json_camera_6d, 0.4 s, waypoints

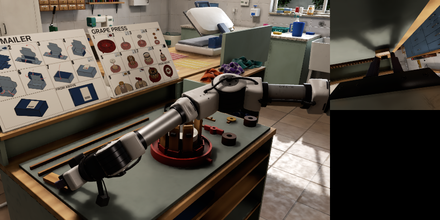R -276 195 826, -70 38 61, -51 32 -80, 31. Base. Camera 1412, 2 -93 -37
{"arm": {"position": [-0.276, 0.195, 0.826], "rotation": [0.495, 0.868, 0.032, -0.514, 0.322, -0.795], "gripper": 0.031}, "base": [0.000, 0.000, 0.000]}

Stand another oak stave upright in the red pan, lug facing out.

{"arm": {"position": [-0.211, 0.159, 0.828], "rotation": [0.758, 0.620, 0.203, -0.075, 0.392, -0.917], "gripper": 0.000}, "base": [0.000, 0.000, 0.000]}
